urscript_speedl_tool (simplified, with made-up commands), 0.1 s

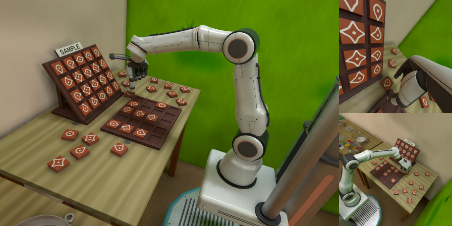R -126 528 1027, 1 100 3, -15 -3 99, 36, tips 21 27 177, 22 106 178, 8 62 106, -14 57 94, -30 56 85. Base. Camera 602, 8 55 83, 99 -14 0

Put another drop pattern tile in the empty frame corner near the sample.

speedl(in_tool([0.023, 0.023, 0.013, 0.01, -0.02, 0.65]), a=5)
rq_move(188)
set_thumb([0.000, 0.000, 0.000])
set_index([0.000, 0.000, 0.000])
set_middle([0.000, 0.000, 0.000])
set_ring([0.000, 0.000, 0.000])
set_little([0.000, 0.000, 0.000])
set_base([0.000, 0.000, 0.00])
